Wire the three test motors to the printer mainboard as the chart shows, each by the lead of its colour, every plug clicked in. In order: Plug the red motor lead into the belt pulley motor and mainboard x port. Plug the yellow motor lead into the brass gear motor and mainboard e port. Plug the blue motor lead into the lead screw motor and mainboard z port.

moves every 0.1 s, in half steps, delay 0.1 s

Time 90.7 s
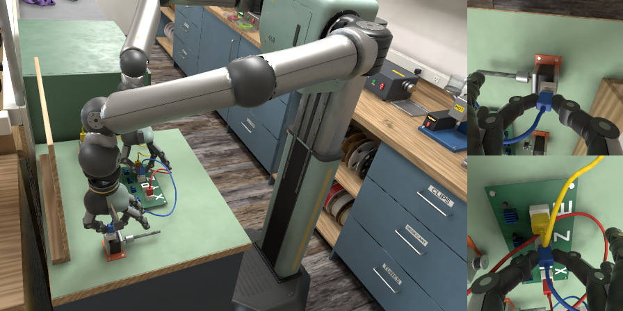C534 R457676473519596480589492545011t500485644i523577646m500514646r477577646e451564549 L454669404504598518411512456011t500515643i523422645m500486646r477422645e515571419

R500516503 L502512504
R500518503 L506516502
R502522504 L507520501
R501524506 L508524499
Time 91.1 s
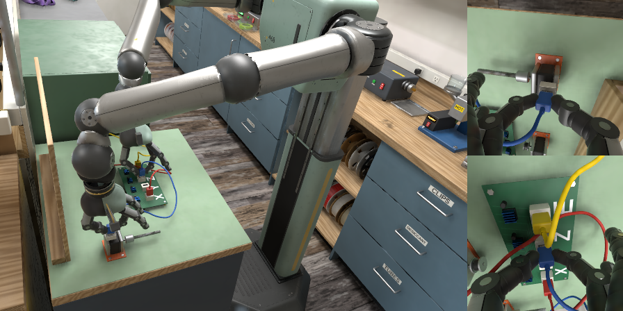C534 R457677472520596481589490545011t500486643i523577646m500514646r477577646e451565548 L453670404505598518411513456011t500514643i523422645m500486646r477422645e513573424

R499526507 L507524501
L508518499500500497500
R501518506
hold
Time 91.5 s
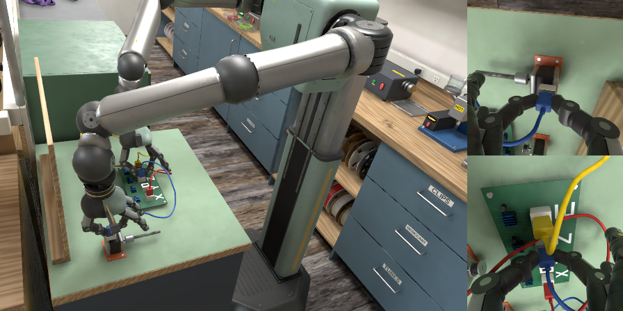C534 R457678472521596480589490545011t500486643i523577646m500514646r477577646e452566548 L453671404506598519411514456011t500515643i523422645m500486645r477422645e512574425

hold
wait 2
R502508504 L507508501
R502500504t500523488m500461476r500500499 L507500501t500476488m500538477
R502500504t500517492i500507496m500470484r500507496 L507500501t500483492i500493497m500529485r500494497
